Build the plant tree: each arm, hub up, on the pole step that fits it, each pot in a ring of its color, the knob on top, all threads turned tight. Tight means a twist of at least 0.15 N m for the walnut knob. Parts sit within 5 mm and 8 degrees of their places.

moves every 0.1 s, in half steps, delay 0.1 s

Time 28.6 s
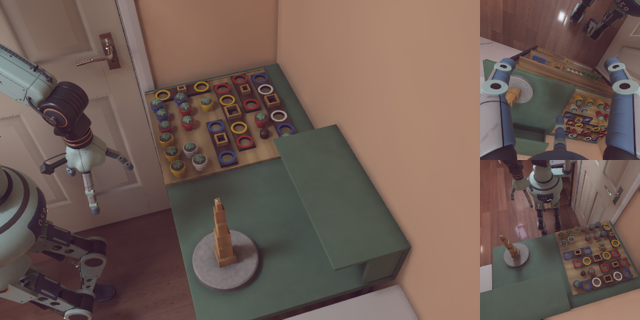C549 R404713420499600500490500599142t500418647i571541647m429541647e331608439

hold
B504502500
B514507500
B527513500
B540519500
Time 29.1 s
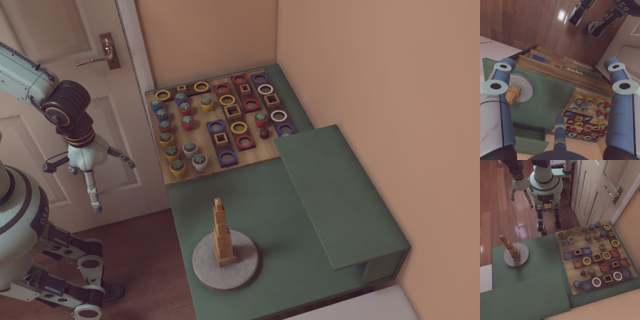C549 R408713423500600500490500599142t500418647i571541647m429541647e336608443

B549523500
B552525500
B551524500
B547523500
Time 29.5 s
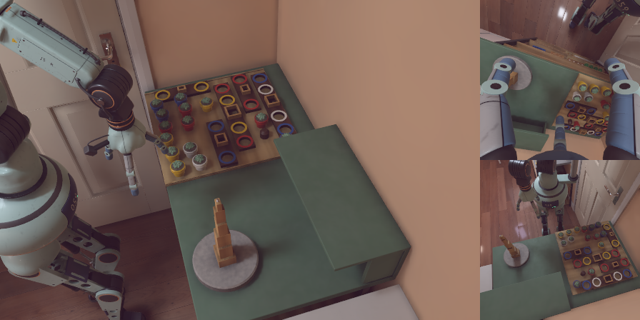C549 R427713435499600500490500599142t500418647i571541647m429541647e351608452

B538518500
B526513500
B512506500
hold
